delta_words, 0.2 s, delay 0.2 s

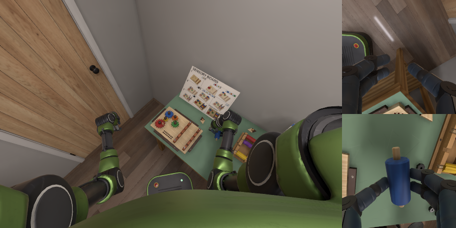R 328 887 337, 27 96 -10, 89 -28 -35, 27, tips 0 -22 144, 12 22 146, -12 22 146. L -384 908 403, 0 100 0, -13 0 99, 27, tips 0 22 145, 12 -22 146, -12 -22 146. Base. Camera 1025, 0 87 48, 100 0 0

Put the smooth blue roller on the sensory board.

R left 94 down 6 away 38 ccw 48 tipright 5 close 15t500518493i500486495m500485495 L right 0 tipaway 0 close 1t500500500i500501500m500500500
